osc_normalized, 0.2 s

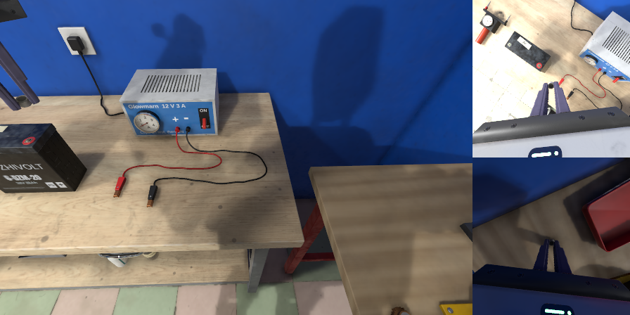R 312 -704 18, 0 0 -100, -88 48 0, 13. L 455 343 287, 18 19 -97, 71 -71 0, 15. Base. Head 0 48. Camera 149 0 483, 67 0 -74, 0 -100 0

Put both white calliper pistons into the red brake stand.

[-0.001, 0.000, 0.036, 0.000, 0.000, 0.000, 1.00, 0.000, 0.000, 0.000, 0.000, 0.000, 0.000, 1.00, 0.000, 0.000, 0.000, 0.000, 0.000]
